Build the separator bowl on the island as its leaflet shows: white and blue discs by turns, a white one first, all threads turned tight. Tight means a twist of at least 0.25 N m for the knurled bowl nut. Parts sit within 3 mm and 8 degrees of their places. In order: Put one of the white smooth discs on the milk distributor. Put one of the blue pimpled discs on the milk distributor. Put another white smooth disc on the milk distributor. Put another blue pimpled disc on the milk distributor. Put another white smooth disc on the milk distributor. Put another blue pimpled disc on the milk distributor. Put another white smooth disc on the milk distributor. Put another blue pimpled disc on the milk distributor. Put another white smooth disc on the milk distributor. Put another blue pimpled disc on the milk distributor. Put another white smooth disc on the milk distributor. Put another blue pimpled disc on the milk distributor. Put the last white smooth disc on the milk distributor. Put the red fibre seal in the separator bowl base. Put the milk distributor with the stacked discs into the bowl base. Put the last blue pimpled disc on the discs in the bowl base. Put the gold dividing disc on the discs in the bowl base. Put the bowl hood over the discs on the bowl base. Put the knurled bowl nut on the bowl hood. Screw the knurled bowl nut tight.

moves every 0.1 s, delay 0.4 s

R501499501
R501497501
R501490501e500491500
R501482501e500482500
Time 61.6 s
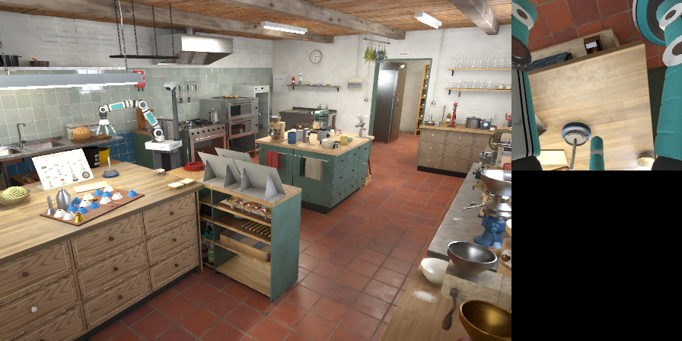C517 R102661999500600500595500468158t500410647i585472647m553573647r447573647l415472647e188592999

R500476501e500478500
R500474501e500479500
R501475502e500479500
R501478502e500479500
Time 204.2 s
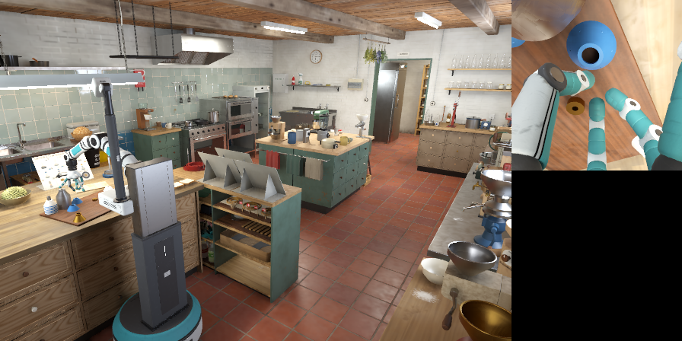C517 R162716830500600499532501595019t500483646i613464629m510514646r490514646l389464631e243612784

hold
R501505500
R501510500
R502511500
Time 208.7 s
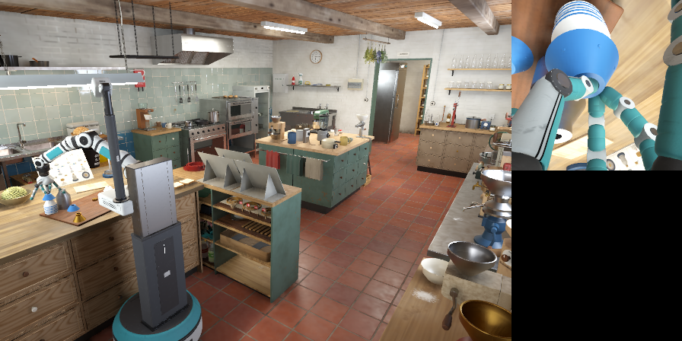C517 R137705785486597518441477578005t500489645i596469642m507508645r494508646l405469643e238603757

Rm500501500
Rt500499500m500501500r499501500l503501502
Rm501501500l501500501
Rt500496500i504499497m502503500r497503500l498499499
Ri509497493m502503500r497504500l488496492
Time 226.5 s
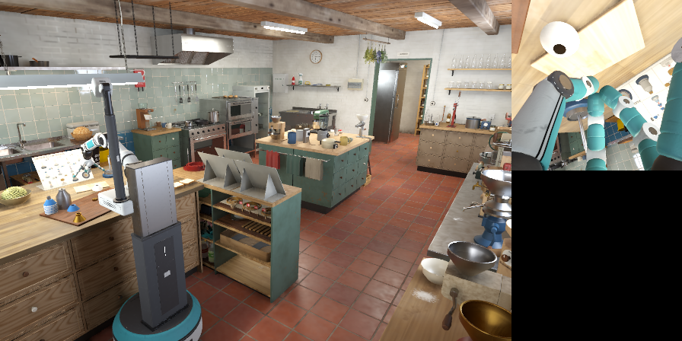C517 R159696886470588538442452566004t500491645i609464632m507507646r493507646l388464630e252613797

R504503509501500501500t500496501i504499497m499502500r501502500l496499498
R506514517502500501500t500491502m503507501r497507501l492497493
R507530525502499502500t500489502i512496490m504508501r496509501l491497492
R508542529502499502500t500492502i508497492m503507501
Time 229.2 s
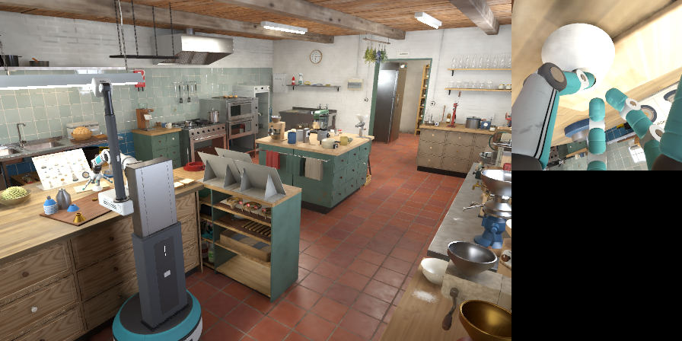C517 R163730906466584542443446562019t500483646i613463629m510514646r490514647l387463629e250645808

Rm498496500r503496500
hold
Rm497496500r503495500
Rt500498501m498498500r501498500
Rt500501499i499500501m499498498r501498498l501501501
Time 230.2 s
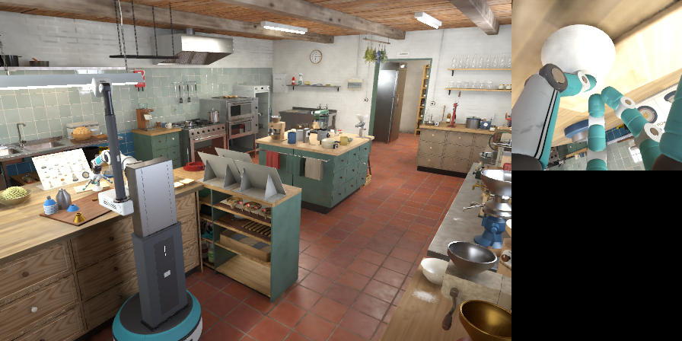C517 R163730906466584542443446562010t500485645i613463629m507510646r493510647l388463629e250646808

R501488500i494502504l506502504
R501478499i494502504l506502504
R501465499t500503499i494502504l506502504
R501456498i493502504l507502504
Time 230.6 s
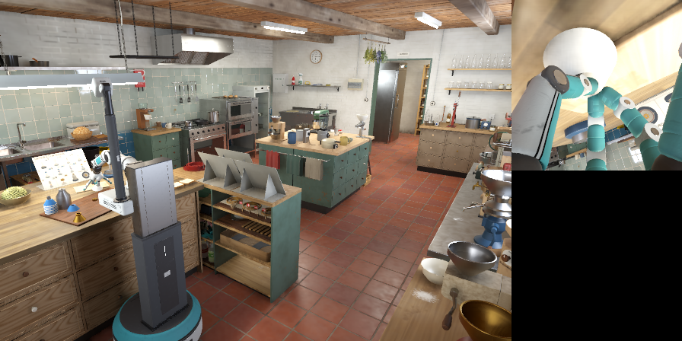C517 R163731906466584542443446562005t500488643i605466635m507507644r494507645l394465634e250646808

R501451495i494502504l507502504
R500452490l507502504
R497458478499500499500t500504498i497501502r504497498l506502503
R494467466497501498500i499500500
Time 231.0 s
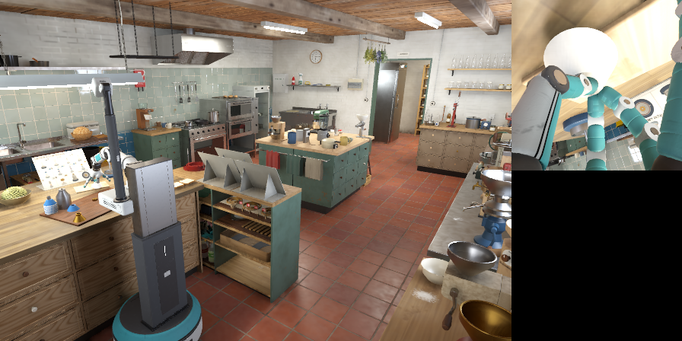C517 R162722906466584542443446562005t500488644i598468640m507507644r494507645l401468639e251640808

R491479457496501498500i500500499
R491489453496501497500
R491494452497501497500i498501501m496497498
R491495451497501498500
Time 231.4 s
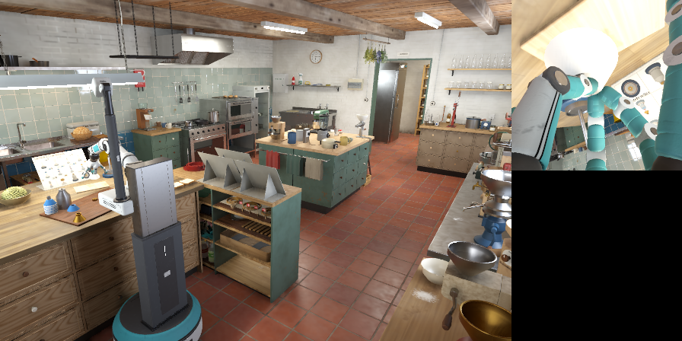C517 R162702901467584542443446562004t500489644i592470644m507507644r494507645l409470644e252624804

R491495451496501498500i497501501
R491494452496501497500
R491495452496501497500
R491495451496500498500
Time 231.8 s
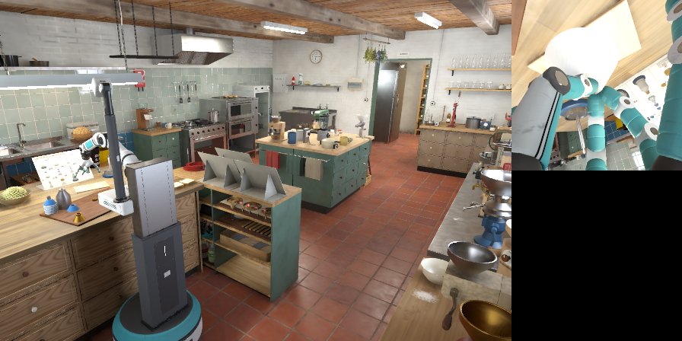C517 R157696881470587538442452566004t500489644i592470644m507507644r494507645l411471645e251611794

R492495451496500498500
R492494452497501498500
R491494452497501498500
R491495452496501498500
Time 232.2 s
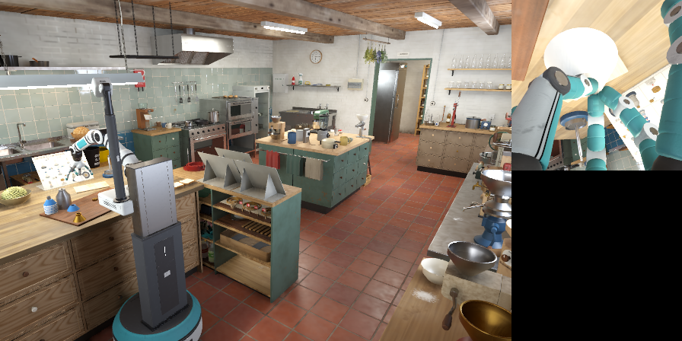C517 R152694859474590534442457569004t500489644i588471645m507507645r494507645l411471645e249603784

R491495453496501498500
R492495453496501498500
R492494452496501497500
R491494452496501497500
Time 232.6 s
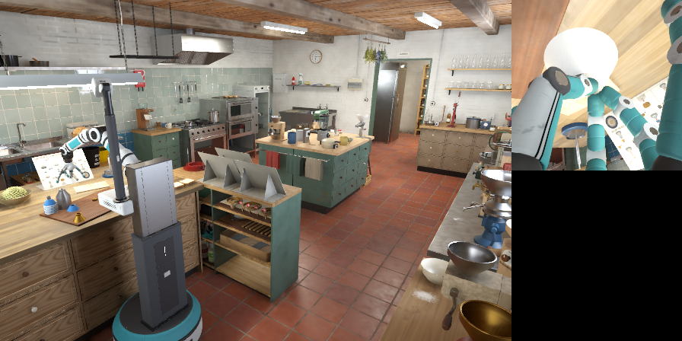C517 R148692837477592530441462571004t500489644i589471645m507507645r494507645l411471645e248598775

R491495452496501498500
R491496452497501498500
R491498452497500498500
R492505456496500498500
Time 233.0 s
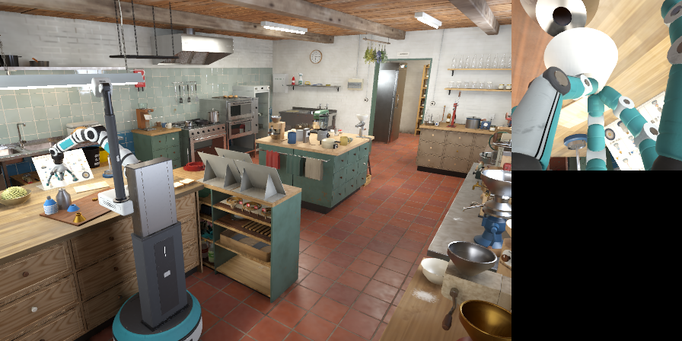C517 R143690815481595525441468574004t500489644i589471645m507507645r494507645l411471645e246596767

R496521471
R499535486
R501534495499500500500
R501523499
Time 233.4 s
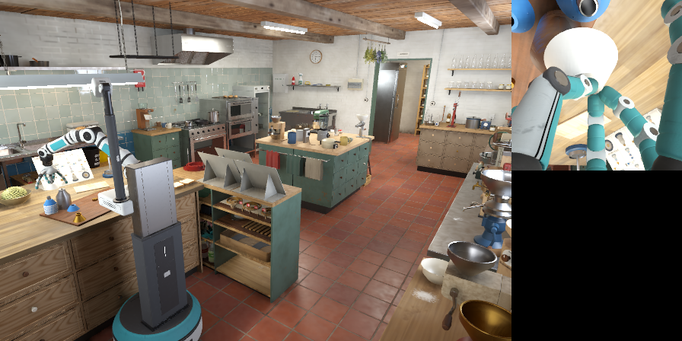C517 R139689794485597521441474576004t500489644i589471645m507507645r494507645l411471645e243597759

R502510500
hold
hold
hold
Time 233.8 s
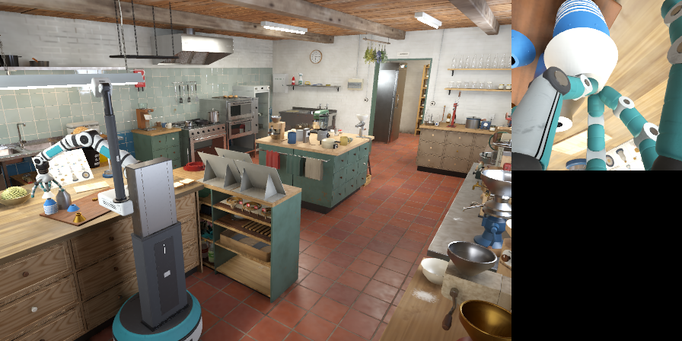C517 R137702785486597519441477577004t500489644i589471645m507507645r494507645l411471645e239602757

R501499501
hold
hold
R501499501
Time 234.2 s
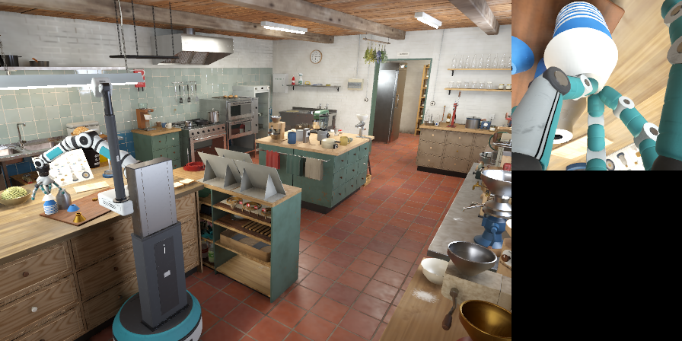C517 R137705785486597519441477577004t500489644i589471645m507507645r494507645l411471645e239603757

hold
hold
R501498500
hold
hold
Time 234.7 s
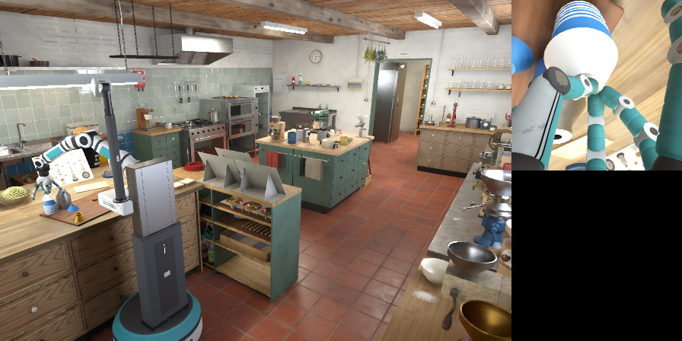C517 R137705785486597519441477577004t500489644i589471645m507507645r494507645l411471645e238603757

hold
hold
R503498501
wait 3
Rt500502499m498498499r502498499
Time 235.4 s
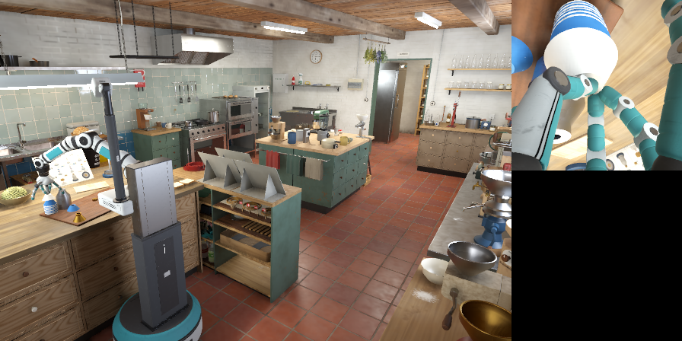C517 R137705785486597519441477577004t500489644i589471645m507507645r494507645l411471645e238603757

Rt500501500m500499500r500499500
Rt500499500m500501500r500501500
Rm500501500r500501500
Rt500499499m501501499r499501499
Rt500496501i507498497m502504500r498504500l493498497
Ri515495492m502505501r497506501l485495491
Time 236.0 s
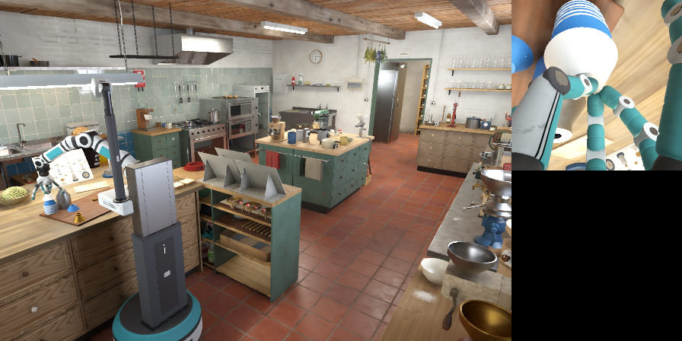C517 R137705786486597519441477577005t500488645i589471645m507507645r493507646l411471645e238603757

Rt500497502m502505502l484495490
Rt500498501i513496491l487496491
Rt500498501i511497491m501502501r499502501l490497493
Ri509497493l493498494
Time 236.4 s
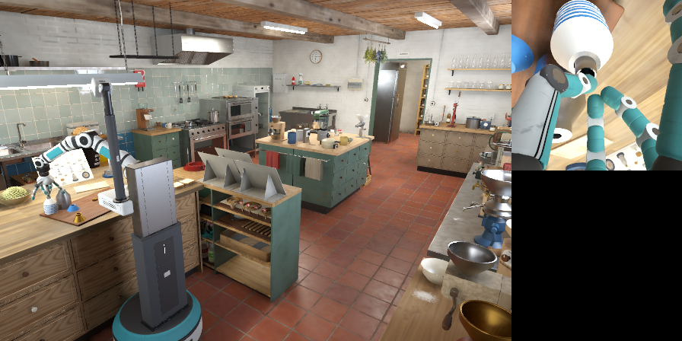C517 R137705786486597519441477577010t500486644i592470643m508510645r492509645l407470643e238603757

hold
Rl497499497
R507496502t500501500i501500499r501500500l497499497
R516492504500499499500t500503499i499500501m498497499r502497499l498499498
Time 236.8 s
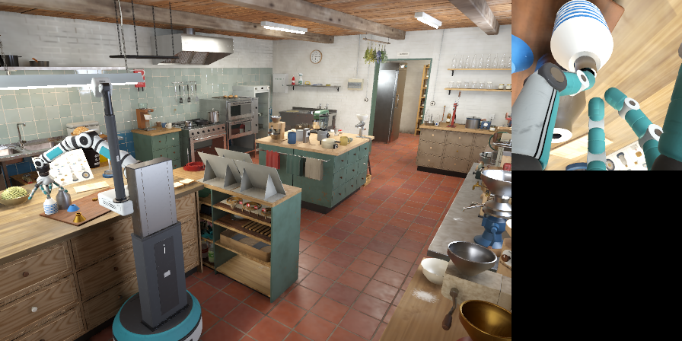C517 R137705786486597519441477577018t500483646i609465633m510513646r490514646l390464632e238603757

R528493507499497499500t500501500i500500499m499499500r501499500l497499497
R541501510498495499500r501499500l497499497
R549507512498495498500t500503498i498500501m498497498r502497498l499500499
R551509512498495497500t500499500i502499498m499500500r500499500l498499497
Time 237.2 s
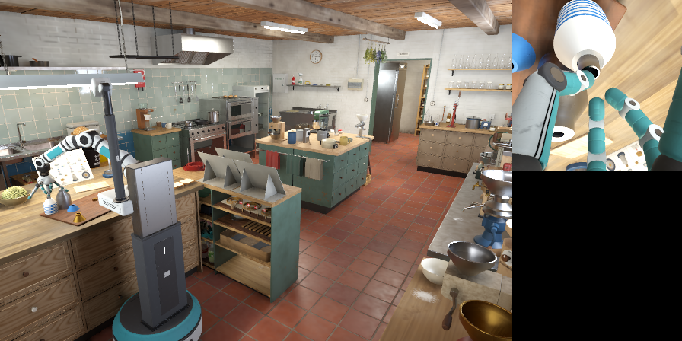C517 R139704786486597519441477577018t500483646i612464630m510514647r490514647l390464632e239602757

R551510512498494497500t500502499i503499497m498498499r502498499l498499498
R551510512498494497500t500504498i500501500m498497498r503497498l501500501
R551510511498495497500i496502503l504501503
R551510512497495497500t500503499i495502504l506502505
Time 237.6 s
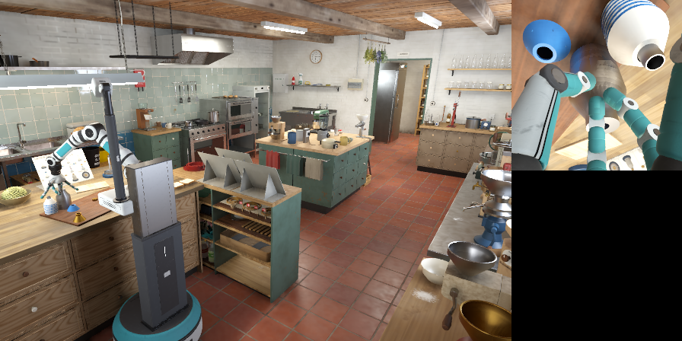C517 R157705790487598515435480573013t500485645i608465633m508511646r492511646l390465632e248592759

R551509512497495497500i496501503l506502505
R551509512498495497500i498500501l506502505
R551510512498494497500t500495503i513495488m502504502r498504502l491497492
R551510512498494497500
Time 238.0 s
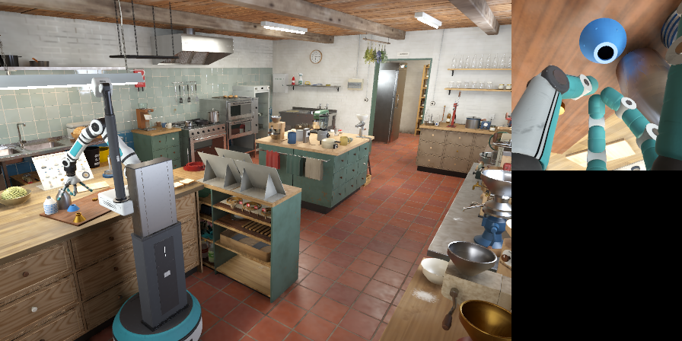C517 R179710795490599511428485568007t500489643i604467637m507509644r493509644l394465635e258583762

R551510512498495497500i514495488m501503502r498503502
R551510512498495497500t500499501i509497492
R551510512498495497500i504499496
R551510512499495497500i502500498
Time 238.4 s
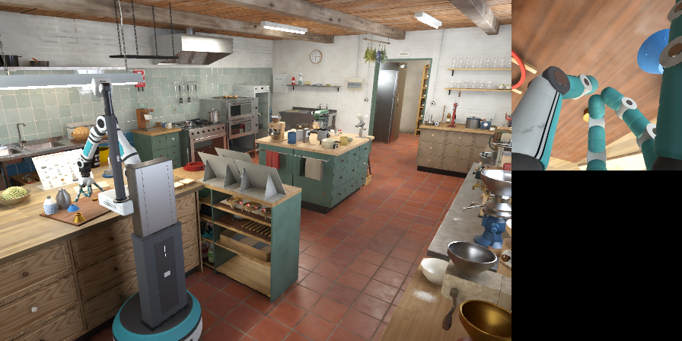C517 R201715800493600507422490561010t500487645i603466638m508510645r493510645l394465635e267578765

R551510511499495497500
R551510511498494497500
R542513510498495498500
R526519506
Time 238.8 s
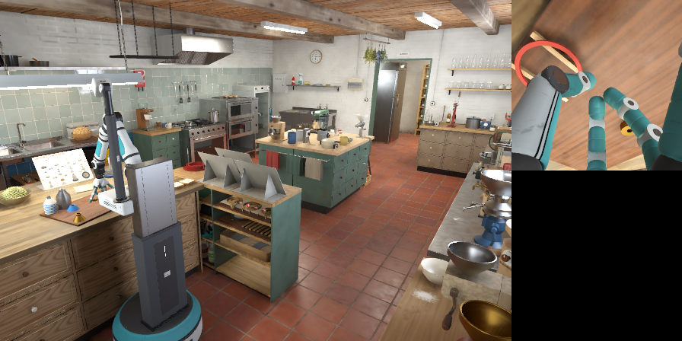C517 R224720805496600503417495555015t500485647i612463630m509512646r491512646l387463629e275575768

R513517502500499499500
R504508501
hold
hold
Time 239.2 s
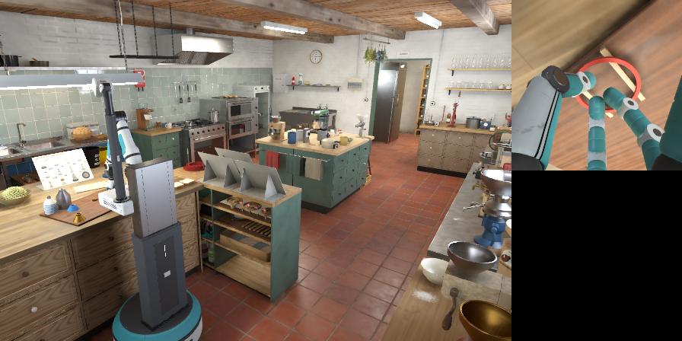C517 R243726810499600500413499549015t500485647i613463629m509512646r491512646l387463629e281575773

hold
R502505497
R503511495
R502513496
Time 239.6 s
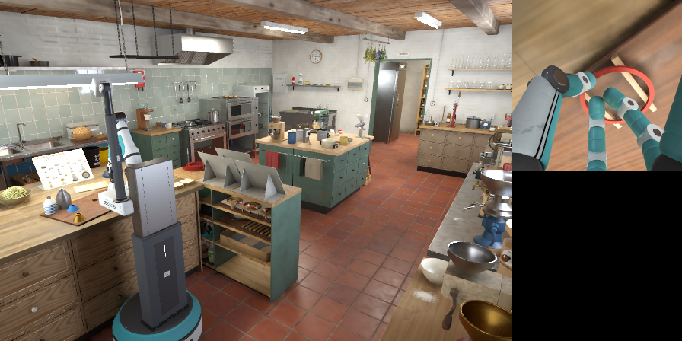C517 R245729810500600500412500548015t500485647i613463629m509512646r491512646l387463629e279577776

R501511499
R502506500
R502501500
hold
